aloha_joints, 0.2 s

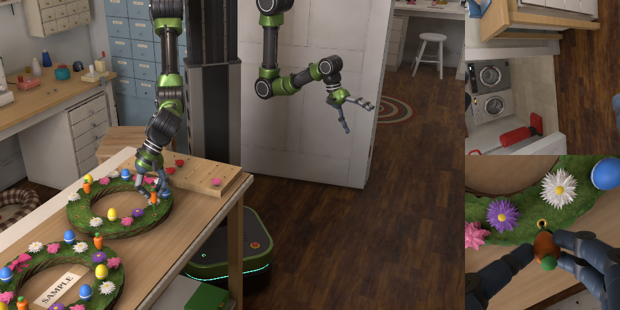R joints 11 32 75 -34 -84 -125, 663 -398 986, 0 0 -100, -34 94 0, 15, tips 0 -15 145, 12 17 146, -12 18 147. L joints 30 -8 132 0 -108 0, 459 438 1048, 71 41 -56, -49 -28 -83, 126, tips 0 75 145, 12 -74 147, -12 -74 147. Torso joints 706. Base. Camera 1951 -511 1795, -85 25 -47, 28 96 0
[0.524, -0.140, 2.307, 0.002, -1.891, 0.002, 1.00, 0.000, 0.075, 0.145, 0.012, -0.074, 0.147, -0.012, -0.074, 0.147, 0.197, 0.552, 1.309, -0.586, -1.471, -2.175, 0.12, 0.000, -0.015, 0.145, 0.012, 0.017, 0.146, -0.012, 0.018, 0.147, 0.706, 0.000, 0.000, 0.000]

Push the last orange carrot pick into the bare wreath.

[0.524, -0.140, 2.307, 0.002, -1.891, 0.002, 1.00, 0.000, 0.075, 0.145, 0.012, -0.074, 0.147, -0.012, -0.074, 0.147, 0.197, 0.539, 1.240, -0.591, -1.401, -2.127, 0.01, 0.000, -0.004, 0.140, 0.012, 0.008, 0.143, -0.012, 0.007, 0.143, 0.706, 0.000, 0.000, 0.000]
